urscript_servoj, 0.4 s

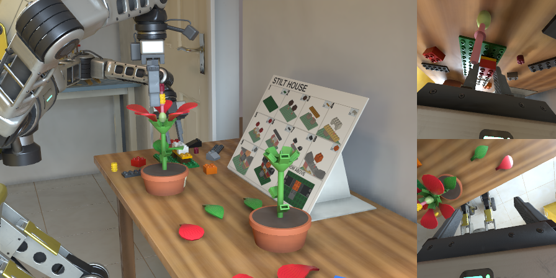R joints 143 42 -111 103 -49 98 -123, 362 -178 280, 0 0 -100, 0 -100 0, 110. L joints 105 76 -111 104 -65 64 -54, 430 295 52, 13 -46 -88, 97 26 1, 30. Torso joints 219. Base. Camera 339 -1296 475, 12 96 -26, 99 -13 -2
servoj([2.4961, 0.7330, -1.9330, 1.8062, -0.8613, 1.7116, -2.1436]) # right
rq_move(0) # right
servoj([1.8365, 1.3188, -1.9371, 1.8183, -1.1404, 1.1230, -0.9418]) # left
rq_move(184) # left
set_torso([0.219])
set_base([0.000, 0.000, 0.0000])

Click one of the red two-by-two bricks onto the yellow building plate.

servoj([2.4963, 0.7320, -1.9329, 1.8049, -0.8610, 1.7121, -2.1439]) # right
servoj([1.8353, 1.3131, -1.9381, 1.8144, -1.1414, 1.1282, -0.9373]) # left
rq_move(145) # left
set_base([0.000, 0.000, 0.0003])
